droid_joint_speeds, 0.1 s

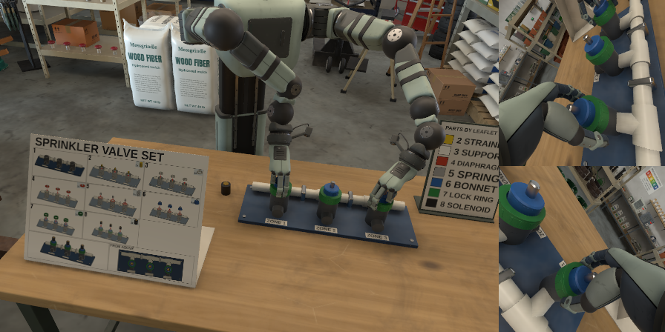R joints 107 4 49 106 66 26 31, 489 -87 92, -1 -1 -100, 94 -34 -1, 52, tips 11 7 104, 20 72 105, 5 71 105, -8 36 47. L joints 96 20 37 53 2 -44 -91, 620 151 92, 0 -1 -100, -29 96 -1, 68, tips 14 1 105, 20 -80 106, 6 -78 106, -8 -35 50. Torso joints 802. Base. Camera 1171 -449 707, -76 30 -58, 33 94 4

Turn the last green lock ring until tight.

[0.00, 0.01, 0.00, 0.01, 0.00, 0.01, 0.01, 0.51, -0.012, -0.083, -0.001, 0.001, 0.018, 0.000, 0.000, 0.028, -0.002, 0.000, 0.000, 0.000, 0.25, 0.41, 0.36, 1.23, 0.64, 2.03, 1.27, 0.17, -0.018, -0.015, 0.000, 0.000, 0.011, 0.000, 0.000, 0.000, 0.000, 0.000, 0.016, 0.021, 0.001, 0.000, 0.000, 0.00]
